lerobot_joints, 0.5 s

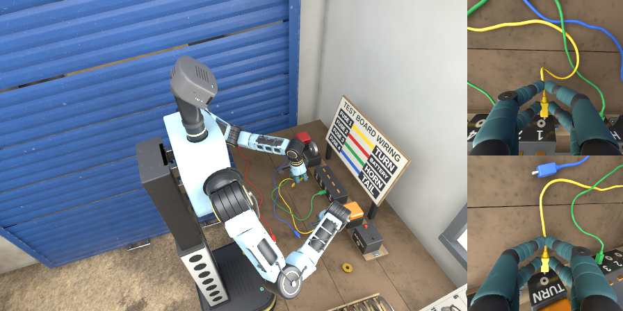R joints 11 39 -28 100 54 -76 -58, 437 -194 854, 10 34 -94, 8 93 35, 0, tips 18 -5 131, 19 5 131, -19 11 131, -19 -11 131. L joints 29 14 -51 89 26 -92 -46, 457 62 857, 12 0 -99, 8 100 1, 0, tips 19 5 131, 19 -7 131, -19 -12 131, -19 11 131. Torso joints 805. Base. Camera 11 -684 1922, 15 69 -71, 93 -34 -14
{"right_j1.pos": 10.8, "right_j2.pos": 38.6, "right_j3.pos": -28.3, "right_j4.pos": 100.4, "right_j5.pos": 53.7, "right_j6.pos": -76.4, "right_j7.pos": -57.5, "right_grip.pos": 0, "right_thumb_x.pos": 18.5, "right_thumb_y.pos": -4.7, "right_thumb_z.pos": 130.8, "right_index_x.pos": 18.6, "right_index_y.pos": 5.5, "right_index_z.pos": 131.0, "right_middle_x.pos": -18.6, "right_middle_y.pos": 11.1, "right_middle_z.pos": 131.0, "right_ring_x.pos": -18.6, "right_ring_y.pos": -11.2, "right_ring_z.pos": 130.6, "left_j1.pos": 28.9, "left_j2.pos": 14.3, "left_j3.pos": -50.9, "left_j4.pos": 88.8, "left_j5.pos": 25.6, "left_j6.pos": -92.3, "left_j7.pos": -46.1, "left_grip.pos": 0, "left_thumb_x.pos": 18.6, "left_thumb_y.pos": 5.2, "left_thumb_z.pos": 130.9, "left_index_x.pos": 18.6, "left_index_y.pos": -6.8, "left_index_z.pos": 131.2, "left_middle_x.pos": -18.6, "left_middle_y.pos": -11.8, "left_middle_z.pos": 130.7, "left_ring_x.pos": -18.6, "left_ring_y.pos": 10.6, "left_ring_z.pos": 130.9, "t1.pos": 805.3, "forward.pos": 0.0, "left.pos": 0.0, "turn_left.pos": 0.0}

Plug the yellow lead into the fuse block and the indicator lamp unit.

{"right_j1.pos": 16.2, "right_j2.pos": 35.4, "right_j3.pos": -30.1, "right_j4.pos": 91.7, "right_j5.pos": 55.3, "right_j6.pos": -78.2, "right_j7.pos": -61.5, "right_grip.pos": 0, "right_thumb_x.pos": 18.2, "right_thumb_y.pos": 20.6, "right_thumb_z.pos": 113.9, "right_index_x.pos": 18.6, "right_index_y.pos": -30.5, "right_index_z.pos": 103.3, "right_middle_x.pos": -18.6, "right_middle_y.pos": -26.0, "right_middle_z.pos": 105.2, "right_ring_x.pos": -18.6, "right_ring_y.pos": 24.8, "right_ring_z.pos": 105.8, "left_j1.pos": 34.1, "left_j2.pos": 8.6, "left_j3.pos": -50.2, "left_j4.pos": 74.9, "left_j5.pos": 29.6, "left_j6.pos": -91.2, "left_j7.pos": -51.4, "left_grip.pos": 0, "left_thumb_x.pos": 18.6, "left_thumb_y.pos": -20.6, "left_thumb_z.pos": 114.2, "left_index_x.pos": 18.6, "left_index_y.pos": 30.4, "left_index_z.pos": 103.0, "left_middle_x.pos": -18.6, "left_middle_y.pos": 24.9, "left_middle_z.pos": 105.9, "left_ring_x.pos": -18.6, "left_ring_y.pos": -25.8, "left_ring_z.pos": 105.2, "t1.pos": 805.3, "forward.pos": -0.1, "left.pos": 0.0, "turn_left.pos": 0.0}
